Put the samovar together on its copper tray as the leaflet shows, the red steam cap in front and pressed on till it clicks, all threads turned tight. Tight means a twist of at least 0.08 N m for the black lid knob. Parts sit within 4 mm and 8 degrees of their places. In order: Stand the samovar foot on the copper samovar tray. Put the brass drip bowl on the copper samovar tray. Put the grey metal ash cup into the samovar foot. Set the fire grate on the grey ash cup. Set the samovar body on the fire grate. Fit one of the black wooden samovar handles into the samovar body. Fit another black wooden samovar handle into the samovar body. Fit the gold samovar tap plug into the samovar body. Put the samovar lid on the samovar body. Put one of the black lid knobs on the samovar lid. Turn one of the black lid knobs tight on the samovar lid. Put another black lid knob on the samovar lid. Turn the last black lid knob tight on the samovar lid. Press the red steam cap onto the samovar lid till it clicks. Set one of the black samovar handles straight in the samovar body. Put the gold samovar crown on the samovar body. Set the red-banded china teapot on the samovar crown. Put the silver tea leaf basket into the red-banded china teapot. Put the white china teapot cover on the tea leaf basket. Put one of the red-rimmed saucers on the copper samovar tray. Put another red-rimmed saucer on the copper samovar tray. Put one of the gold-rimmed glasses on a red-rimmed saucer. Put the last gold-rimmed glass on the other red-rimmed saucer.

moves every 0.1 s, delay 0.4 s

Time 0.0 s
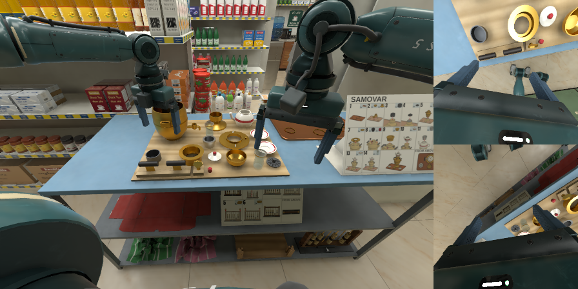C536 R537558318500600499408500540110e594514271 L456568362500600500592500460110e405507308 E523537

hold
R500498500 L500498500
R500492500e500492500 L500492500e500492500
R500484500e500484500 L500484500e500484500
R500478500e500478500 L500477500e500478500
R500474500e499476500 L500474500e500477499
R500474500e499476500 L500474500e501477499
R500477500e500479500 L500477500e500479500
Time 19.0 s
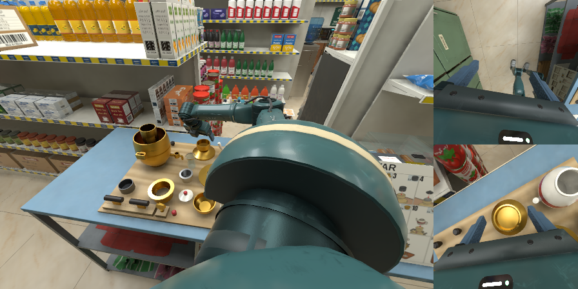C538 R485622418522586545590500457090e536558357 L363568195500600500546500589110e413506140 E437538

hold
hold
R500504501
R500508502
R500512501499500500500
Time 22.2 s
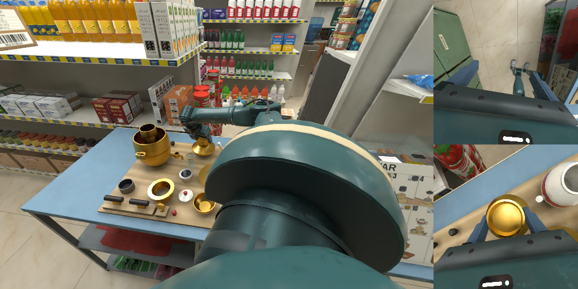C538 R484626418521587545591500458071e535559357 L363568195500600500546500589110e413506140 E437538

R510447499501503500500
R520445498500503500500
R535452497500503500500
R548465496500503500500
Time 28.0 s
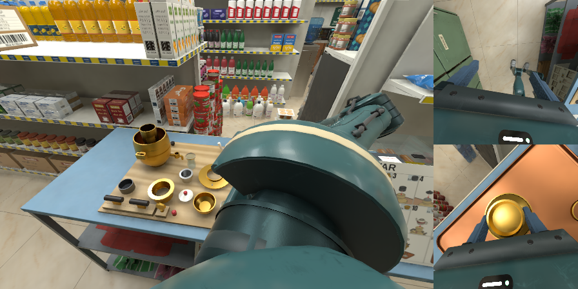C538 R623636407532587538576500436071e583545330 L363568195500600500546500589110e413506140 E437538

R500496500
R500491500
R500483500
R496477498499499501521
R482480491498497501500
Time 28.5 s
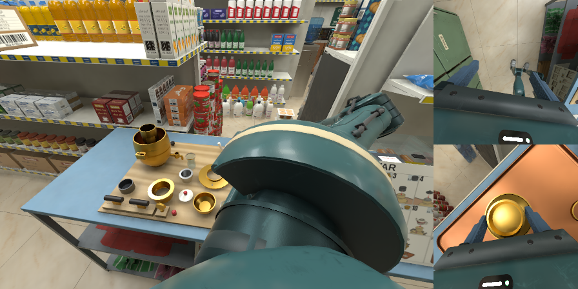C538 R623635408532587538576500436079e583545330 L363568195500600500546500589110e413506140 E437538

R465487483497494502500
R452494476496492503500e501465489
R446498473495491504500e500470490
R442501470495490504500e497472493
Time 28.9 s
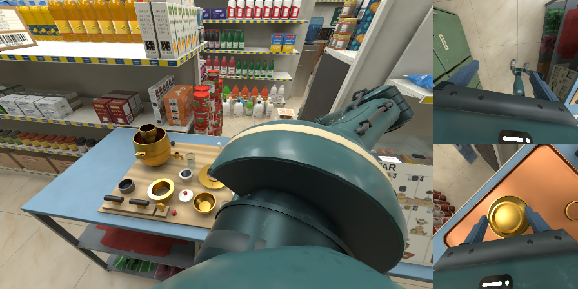C538 R622629407532587538577500436084e584539328 L363568195500600500546500589110e413506140 E437538

R442502470494490504500e495476495
R442503470494490504500e496483496
R442503470494491503500e497487497
R442503469494491503500e498492498
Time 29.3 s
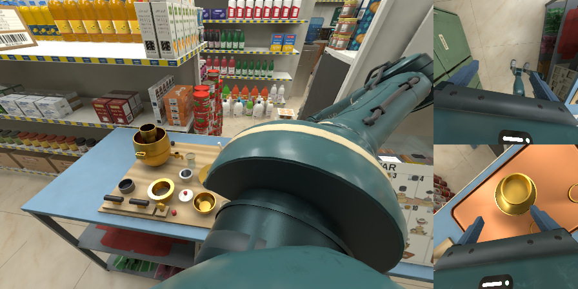C538 R607625400526589536582499443100e584525324 L363568195500600500546500589110e413506140 E437538

R442503469494490503500
R443503470494490503500
R444502470494491502500
R444502470494491502500
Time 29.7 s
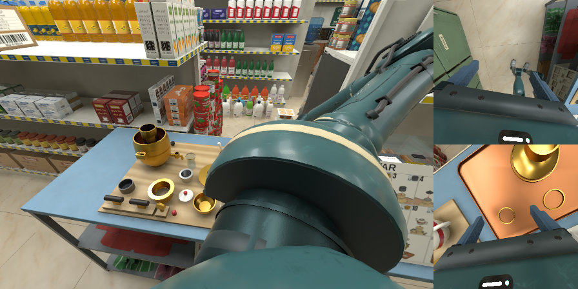C538 R580626386516594531590499456100e582516323 L363568195500600500546500589110e413506140 E437538

R443503469493490502500
R443503470493490502500
R443502471494490502500
R443502472494490502500
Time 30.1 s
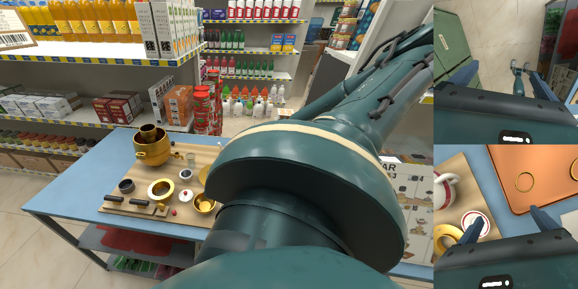C538 R556627373509596525595499469100e581515323 L363568195500600500546500589110e413506140 E437538

R443502474493491501500
R441502475493491501500
R444503474494491501500
R448504471494491500500
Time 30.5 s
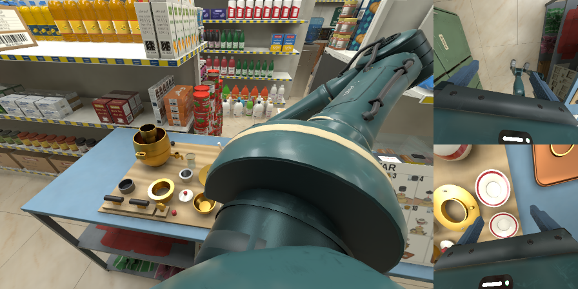C538 R532628361503599517599499483100e577519330 L363568195500600500546500589110e413506140 E437538

R455505469494492500500
R463506473495494500500
R472506480497495500500
R482507487498496500500
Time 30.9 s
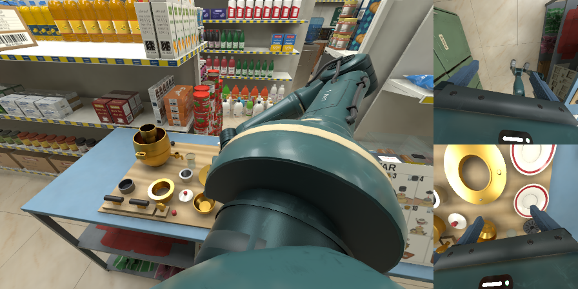C538 R511628351501600508600500495100e569530342 L363568195500600500546500589110e413506140 E437538

R490507493
R496504498499499501500
hold
R500500500500500500500
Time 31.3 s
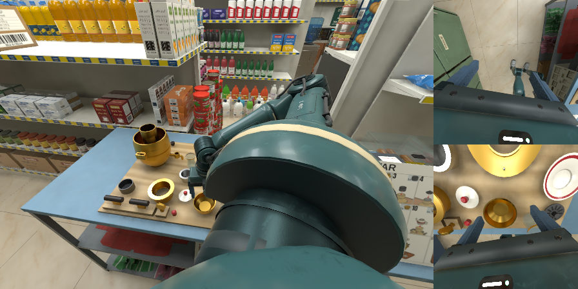C538 R492631339501600501600499507100e557542351 L363568195500600500546500589110e413506140 E437538

hold
R500500500
hold
hold
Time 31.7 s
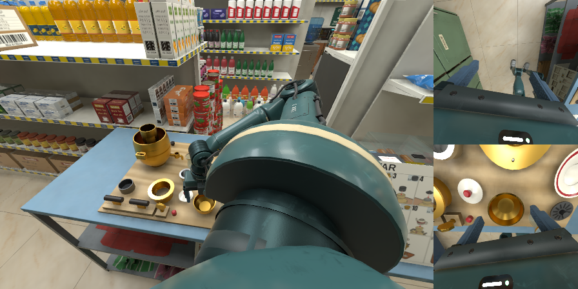C538 R489633337500600499600500509100e554544352 L363568195500600500546500589110e413506140 E437538

R500501500
R500504501
R500508501
R500510500
R500511500
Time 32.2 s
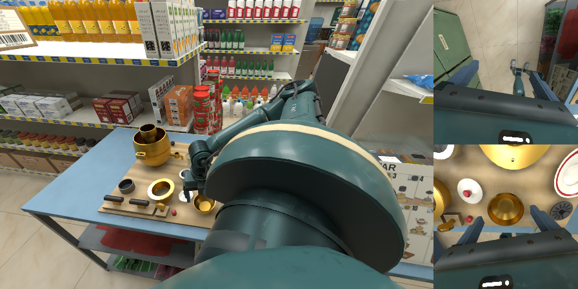C538 R489633337501600499600499509100e554544352 L363568195500600500546500589110e413506140 E437538

R500512500
R500512500
R500508500
R500505500500500500478
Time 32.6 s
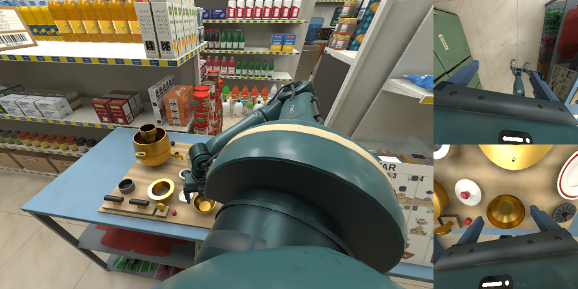C538 R489636337501600499600499509100e553545353 L363568195500600500546500589110e413506140 E437538

hold
hold
hold
hold
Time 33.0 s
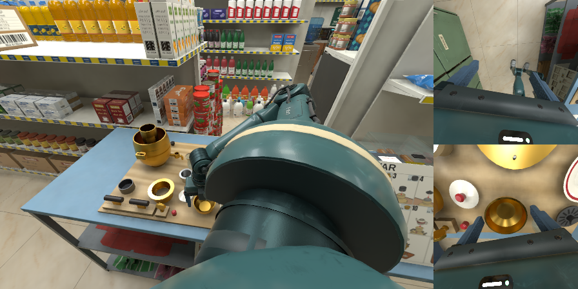C538 R489640337501600499600499509100e552547353 L363568195500600500546500589110e413506140 E437538

hold
R500499500500500500496
R500494500
R500487500
R501475502500501500500
R504463506500502500500
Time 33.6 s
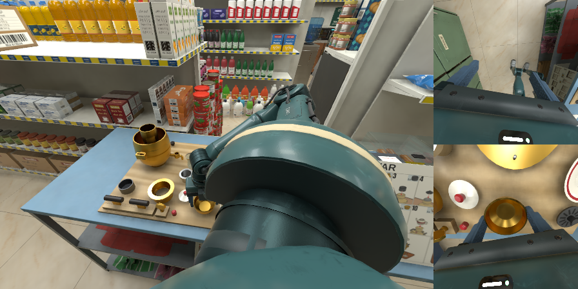C538 R489641337501600499600499509081e552548353 L363568195500600500546500589110e413506140 E437538

R511456517500503500500
R520456527500503500500e533475480
R535466528500503500500
R549478524500503500500
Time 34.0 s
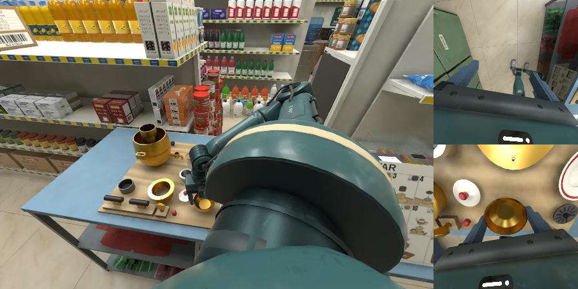C538 R490635337501600499600499509081e554545353 L363568195500600500546500589110e413506140 E437538

R558491518
R562498513500502499500
R562505507500503499500e527476459
R563509503500504499500e523480460
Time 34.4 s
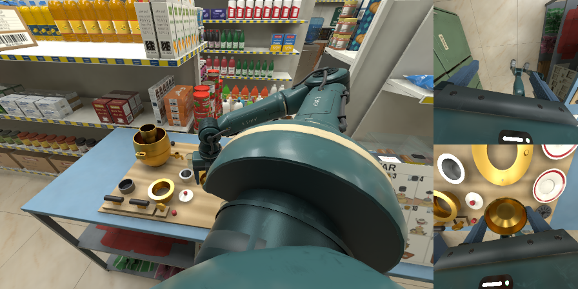C538 R498618347500600499600500504081e567534344 L363568195500600500546500589110e413506140 E437538

R563511502500504500500e518484463
R562510504500503500500e513486468
R561510510500503499500e511494475
R561511514500503499500e510501480
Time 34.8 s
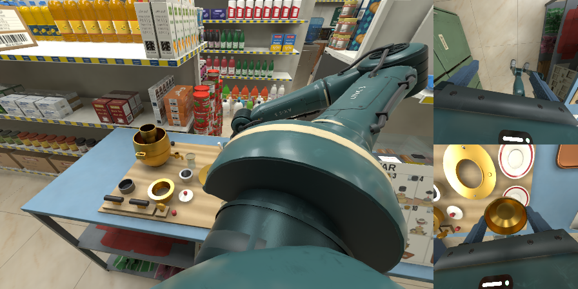C538 R523616352500600499600500501081e581522327 L363568195500600500546500589110e413506140 E437538

R561511517500503500500e509507485
R561510517500503500500e509511488
R560510517500503499500e508515492
R559510517500503499500e507517495
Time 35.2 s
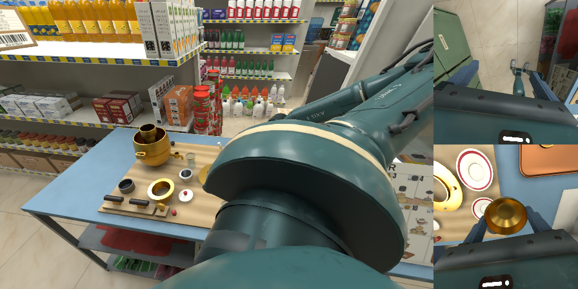C538 R549621354500600500600500495081e587516313 L363568195500600500546500589110e413506140 E437538

R560511518500503500500e507523498
R560511518500503500500e506527501
R558512516500503499500
R554513515500503499500
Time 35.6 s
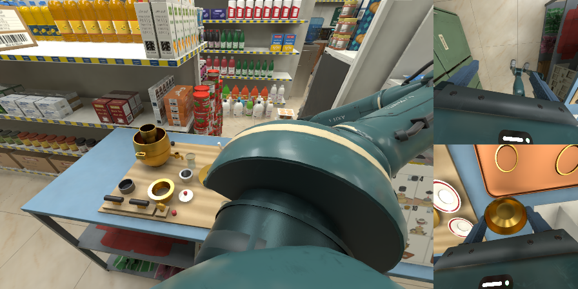C538 R574626361500600499600500491081e591521308 L363568195500600500546500589110e413506140 E437538

R544512513500503499500
R535512511
R522510507501501499500
R511508504
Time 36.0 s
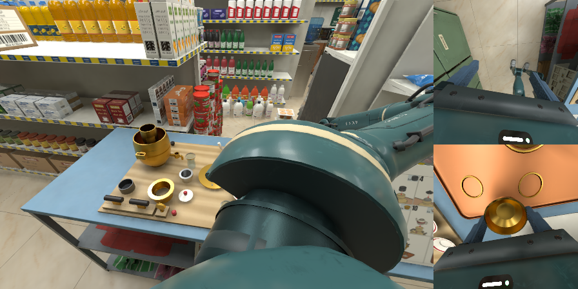C538 R600631368500600499599500486081e593532308 L363568195500600500546500589110e413506140 E437538

R504504502
hold
hold
hold
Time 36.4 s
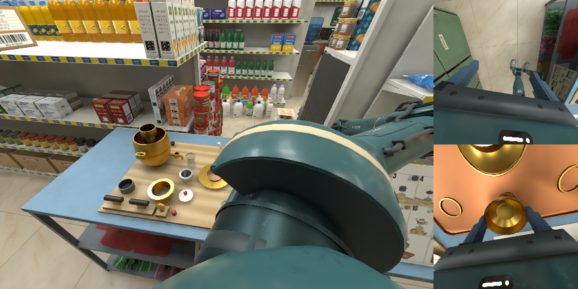C538 R614636372500600499599500483081e592542313 L363568195500600500546500589110e413506140 E437538

hold
R500501500
R500503500
R500505501499500501500
R500505501
R500505500
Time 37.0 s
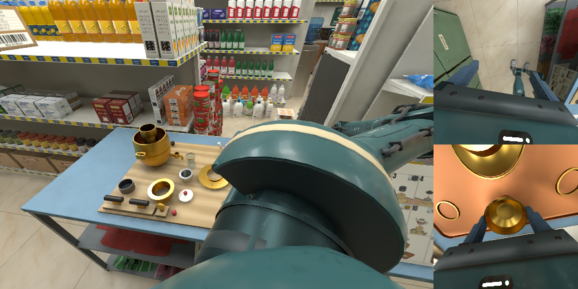C538 R616637373500600500599499483081e592543313 L363568195500600500546500589110e413506140 E437538

R500505500
R500505500
R500504500
R500503500
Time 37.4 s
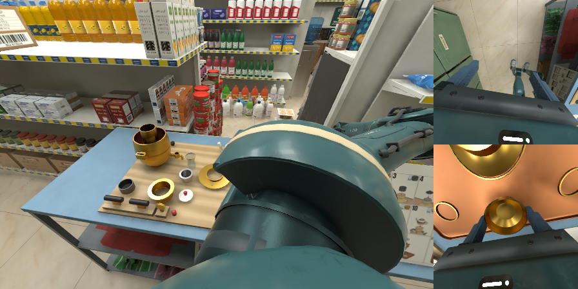C538 R616639373500600499599500483081e592545314 L363568195500600500546500589110e413506140 E437538

R500502500
R500502500
R500502500
R500503500
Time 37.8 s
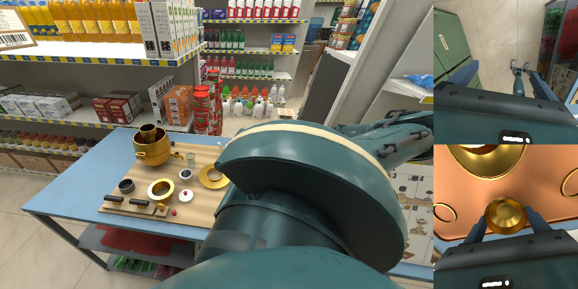C538 R616641373500600499599500483081e591547315 L363568195500600500546500589110e413506140 E437538

R500500500
hold
hold
hold
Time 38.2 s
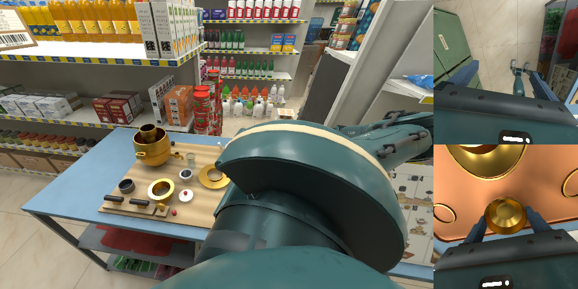C538 R616642373500600499599500483081e591547315 L363568195500600500546500589110e413506140 E437538

hold
hold
hold
R500500499500500500512
hold
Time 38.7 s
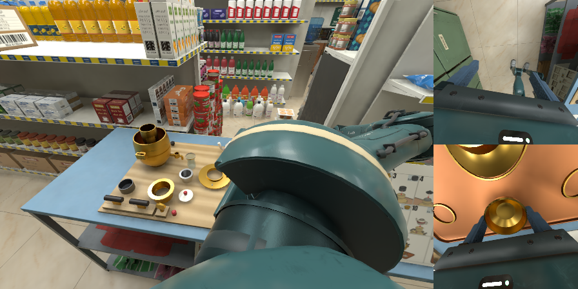C538 R616642373500600499599500483081e591547315 L363568195500600500546500589110e413506140 E437538

hold
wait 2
R500497500
R500492500
R500486500
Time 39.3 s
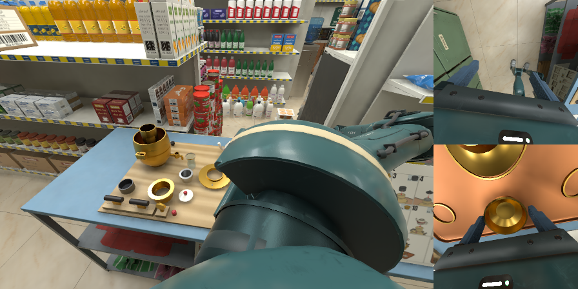C538 R616642373500600499599500483093e591547315 L363568195500600500546500589110e413506140 E437538

R497481500500500500479
R481482497500498500500
R463485493501496500500
R448490490501494500500
R439494489501494500500e498472495
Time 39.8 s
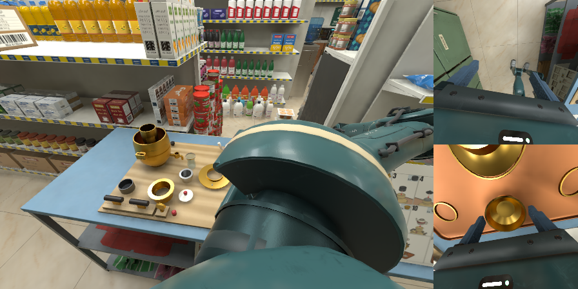C538 R616640373500600499599500483093e592545314 L363568195500600500546500589110e413506140 E437538

R436497489501493500500e496477500
R434497489502493500500e493479506
R434498488501493500500e491482511
R435498487501493501500
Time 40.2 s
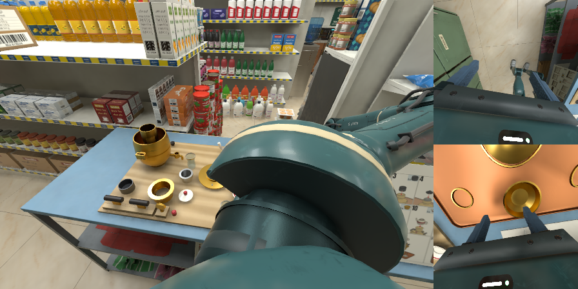C538 R602632371500600500599500488072e593533311 L363568195500600500546500589110e413506140 E437538

R435498488501493501500
R435499488501493501500e488496520
R436499488501493501500e488503522
R435498489501493500500e488508524
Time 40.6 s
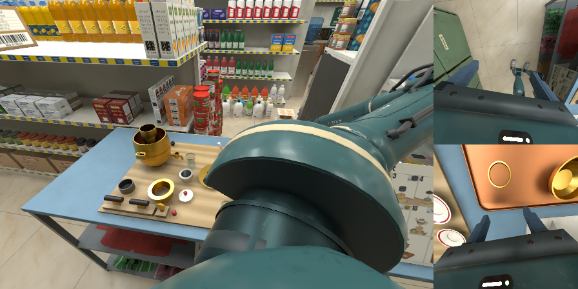C538 R575631366501600502600499498072e590524313 L363568195500600500546500589110e413506140 E437538

R435498489501494500500e485513528
R435498491501494501500e482518530
R435498492501493501500e477523533
R435498493502493501500
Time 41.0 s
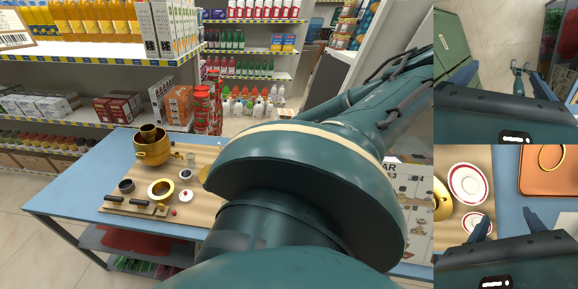C538 R551630361500600504600500507072e585521321 L363568195500600500546500589110e413506140 E437538

R434498495502493501500
R433498497501493501500
R433498498501494500500
R434498499501494500500
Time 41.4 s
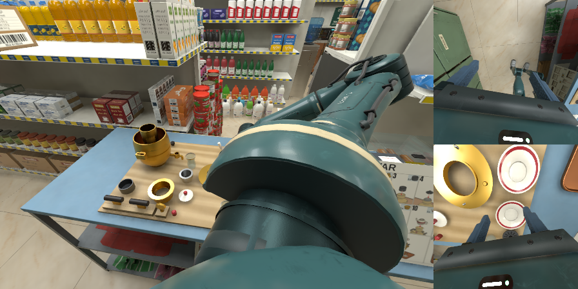C538 R521629357499600505598500518072e577529334 L363568195500600500546500589110e413506140 E437538

R435498501501493501500
R434498502501493501500
R435498502501493501500
R434498503502493501500e442517510
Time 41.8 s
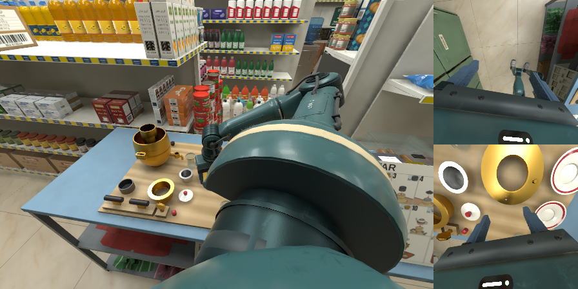C538 R492628356498600507596499528072e560541349 L363568195500600500546500589110e413506140 E437538

R434497503502493501500e441513505
R433497503501493501500e441510501
R435499503501493501500
R435501503502493501500
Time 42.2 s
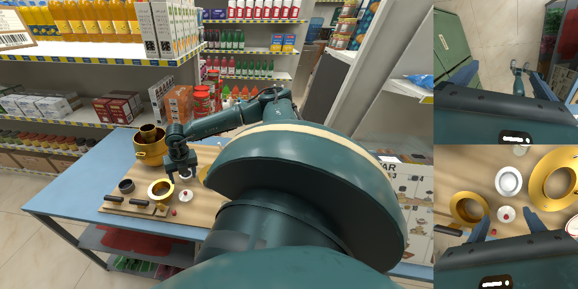C538 R468628356497600508593499536072e538552357 L363568195500600500546500589110e413506140 E437538

R436503502501493501500
R441507503501494501500
R451511503501495502500
R463515502501496501500
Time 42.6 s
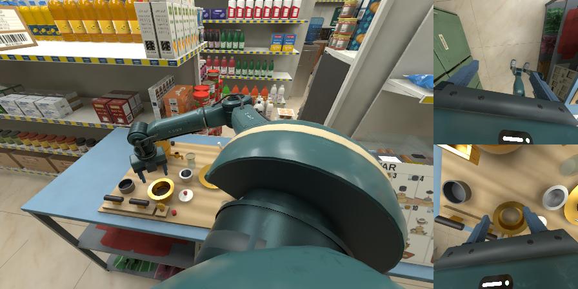C538 R437627358495599509588500547072e513556358 L363568195500600500546500589110e413506140 E437538

R479516502501497501500
R492513502501498501500
R499508502
hold
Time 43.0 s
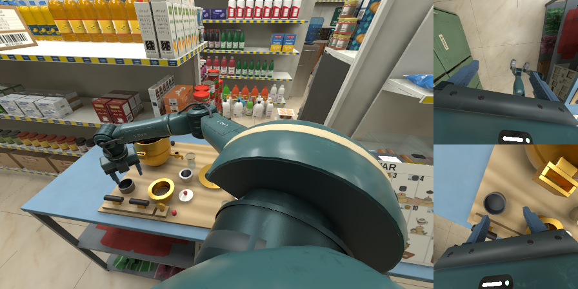C538 R412629359494599510584500555072e489560351 L363568195500600500546500589110e413506140 E437538

hold
hold
hold
R500505501
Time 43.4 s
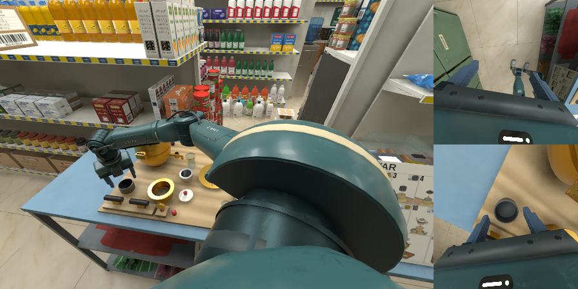C538 R406634359493599511582500557072e483563347 L363568195500600500546500589110e413506140 E437538

R500509501501499500500
R500512500
R500513500
R500511500
R500507500
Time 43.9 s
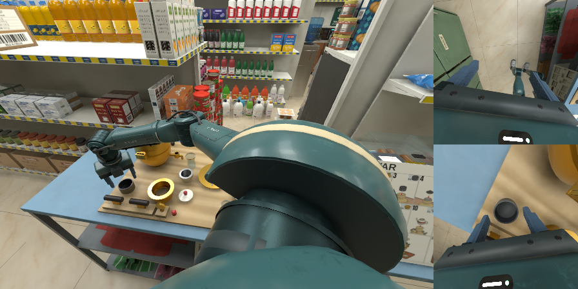C538 R406634360492599511582500557072e483563347 L363568195500600500546500589110e413506140 E437538

hold
hold
R500500500500500500480
hold
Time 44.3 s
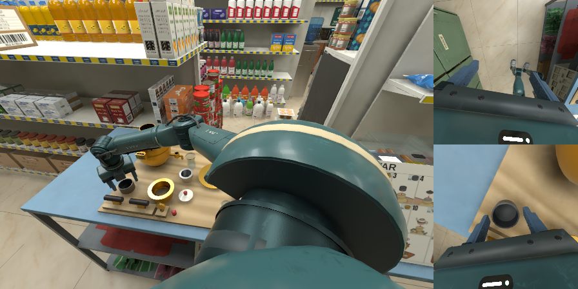C538 R406639360492599512582499558072e482565346 L363568195500600500546500589110e413506140 E437538

hold
hold
R500499500
R500496500500500500493
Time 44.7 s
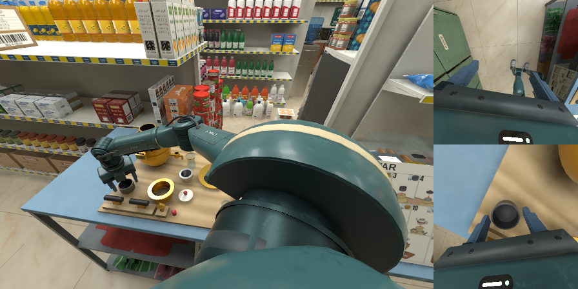C538 R406641360492599512582499558066e482566345 L363568195500600500546500589110e413506140 E437538

R500490500
R500481500
R500473500
R499465500
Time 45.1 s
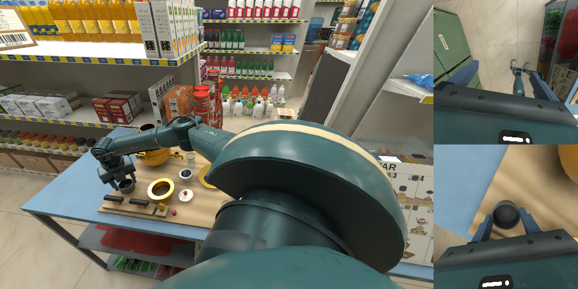C538 R406640360492599512582499558057e482566345 L363568195500600500546500589110e413506140 E437538

R500462500
R500475500
R500491500
hold
